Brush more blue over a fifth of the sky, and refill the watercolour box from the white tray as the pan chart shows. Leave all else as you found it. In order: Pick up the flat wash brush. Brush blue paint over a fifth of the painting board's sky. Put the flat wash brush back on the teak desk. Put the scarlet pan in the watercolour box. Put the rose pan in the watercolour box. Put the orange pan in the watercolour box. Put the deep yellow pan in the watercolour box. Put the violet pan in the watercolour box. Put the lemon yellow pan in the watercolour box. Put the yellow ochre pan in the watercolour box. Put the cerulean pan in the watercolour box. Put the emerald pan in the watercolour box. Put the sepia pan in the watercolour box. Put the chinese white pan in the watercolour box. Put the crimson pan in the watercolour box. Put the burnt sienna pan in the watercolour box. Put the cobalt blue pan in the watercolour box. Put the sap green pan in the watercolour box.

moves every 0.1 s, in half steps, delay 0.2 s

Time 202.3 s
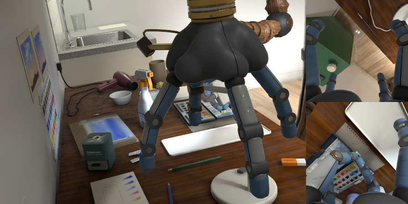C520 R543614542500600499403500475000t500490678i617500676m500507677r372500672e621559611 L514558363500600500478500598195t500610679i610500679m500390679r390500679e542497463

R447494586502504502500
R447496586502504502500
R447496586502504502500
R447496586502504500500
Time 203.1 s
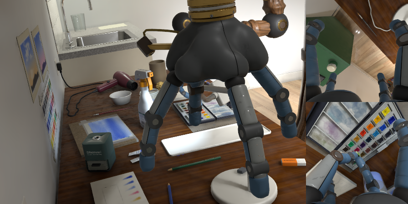C520 R519613580501600500402500480000t500490678i617500676m500507677r373500672e616560612 L514558363500600500478500598195t500610679i610500679m500390679r390500679e542497463

R483528517
R493520505
R498508502
hold
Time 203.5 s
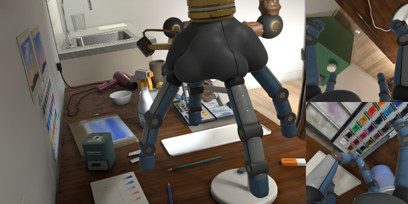C520 R511618589501600500402501481000t500490678i617500676m500507677r373500672e612560613 L514558363500600500478500598195t500610679i610500679m500390679r390500679e542497463

R502500502500500502500
hold
hold
R500500500
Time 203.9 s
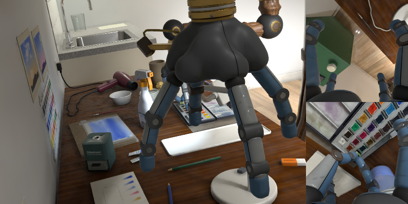C520 R511620589500600500402500481000t500490678i617500676m500507677r373500672e612560613 L514558363500600500478500598195t500610679i610500679m500390679r390500679e542497463

R500504500
hold
R500502502
R502502502
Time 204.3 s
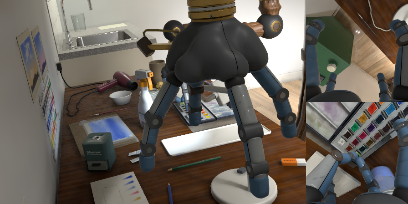C520 R511620588500600500402500481000t500490678i617500676m500507677r373500672e612560613 L514558363500600500478500598195t500610679i610500679m500390679r390500679e542497463

hold
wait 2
R500500502
R500502502
R500504502
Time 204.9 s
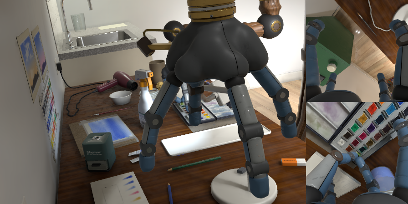C520 R511621588500600500402500481000t500490678i617500676m500507677r373500672e612560613 L514558363500600500478500598195t500610679i610500679m500390679r390500679e542497463

R500504502
hold
R503502504
hold
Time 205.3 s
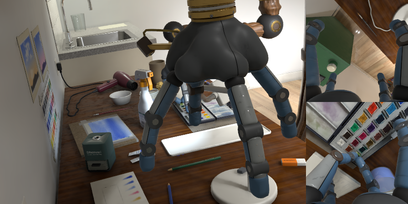C520 R511621588500600500402500481000t500490677i617500676m500507677r373500672e612560613 L514558363500600500478500598195t500610679i610500679m500390679r390500679e542497463

hold
R502500502
R502498502
R501500504
